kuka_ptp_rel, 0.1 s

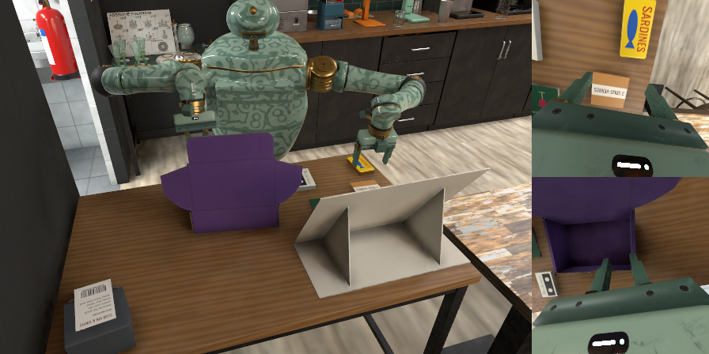R joints 120 43 -88 117 120 -103 91, 526 -145 191, 33 9 -94, 27 -96 1, 33. L joints 72 79 -52 119 146 -133 -81, 393 382 88, -21 -4 -98, -17 99 0, 93. Torso joints 191. Base. Camera 1469 61 739, -83 -2 -55, -1 100 -1

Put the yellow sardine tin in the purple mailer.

R: PTP_REL {A1 -0.13, A2 0.04, A3 0.02, A4 -0.15, A5 -0.07, A6 0.05, A7 -0.20}
L: PTP_REL {A1 0.10, A2 -0.21, A3 -0.08, A4 -0.13, A5 0.08, A6 -0.20, A7 0.20}
SET_base({forward -10.6, left -15.0, turn_left 2.35})
